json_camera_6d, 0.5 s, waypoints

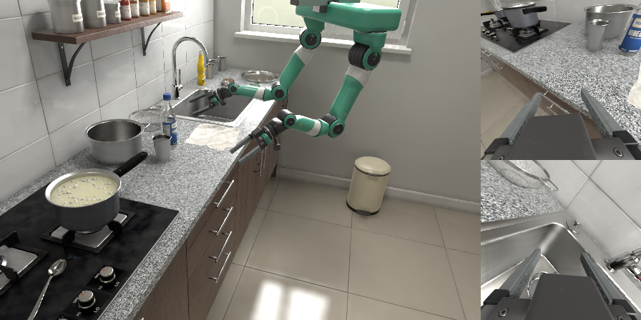R -255 -285 1955, -91 38 15, -26 -83 49, 80. L -12 -17 1422, -80 60 -5, -39 -45 80, 80. Base. Camera 1597, 4 -88 -48
{"right": {"position": [-0.255, -0.285, 1.955], "rotation": [-0.317, -0.410, -0.855, -0.263, -0.828, 0.495], "gripper": 0.080}, "left": {"position": [-0.012, -0.017, 1.422], "rotation": [-0.457, -0.658, -0.598, -0.393, -0.454, 0.800], "gripper": 0.080}, "base": [0.000, 0.000, 0.000]}

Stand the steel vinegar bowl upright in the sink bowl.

{"done": true}
